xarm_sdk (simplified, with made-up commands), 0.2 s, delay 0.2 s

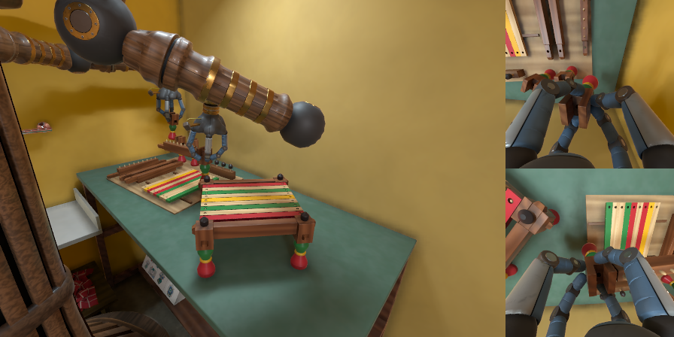R 520 -221 196, 4 14 -99, 90 43 10, 36, tips 0 -22 171, 33 -8 176, -5 34 176, -18 -2 171. L 901 210 254, 0 0 -100, -43 90 0, 28, tips 0 13 171, 33 7 176, -6 -34 176, -11 2 169. Base. Camera -311 -667 517, 89 27 -37, 31 -95 3
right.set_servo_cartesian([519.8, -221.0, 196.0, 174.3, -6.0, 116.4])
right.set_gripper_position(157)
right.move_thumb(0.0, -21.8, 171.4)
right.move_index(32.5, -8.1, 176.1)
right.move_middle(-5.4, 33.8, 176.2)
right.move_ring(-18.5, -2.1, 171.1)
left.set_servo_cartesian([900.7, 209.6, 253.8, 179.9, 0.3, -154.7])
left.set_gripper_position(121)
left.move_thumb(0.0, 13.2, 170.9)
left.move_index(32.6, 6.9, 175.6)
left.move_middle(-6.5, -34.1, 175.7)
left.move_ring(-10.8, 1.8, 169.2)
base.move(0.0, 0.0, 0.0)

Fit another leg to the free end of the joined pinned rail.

right.set_servo_cartesian([519.6, -220.6, 197.2, 174.0, -6.3, 116.4])
right.set_gripper_position(90)
right.move_thumb(1.0, -21.2, 171.7)
right.move_index(-3.4, 13.0, 153.1)
right.move_middle(10.6, -5.2, 149.3)
right.move_ring(-15.1, 6.7, 169.2)
left.set_servo_cartesian([858.5, 203.7, 309.0, 180.2, 0.0, -155.1])
left.set_gripper_position(55)
left.move_thumb(0.0, 7.2, 167.0)
left.move_index(-3.4, -10.6, 151.2)
left.move_middle(13.2, 1.8, 151.7)
left.move_ring(-6.3, -0.7, 167.3)
